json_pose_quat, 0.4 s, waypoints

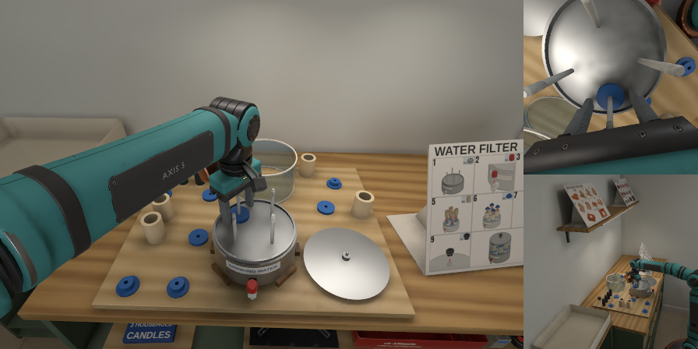R 524 -381 117, 0 0 -100, -57 82 0, 64. Camera 65 -326 573, 77 -19 -61, -23 -97 1
{"arm": {"position": [0.524, -0.381, 0.117], "rotation": [0.001, -0.301, 0.954, 0.000], "gripper": 0.064}}

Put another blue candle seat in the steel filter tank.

{"arm": {"position": [0.530, -0.347, 0.194], "rotation": [0.002, -0.301, 0.954, -0.001]}}
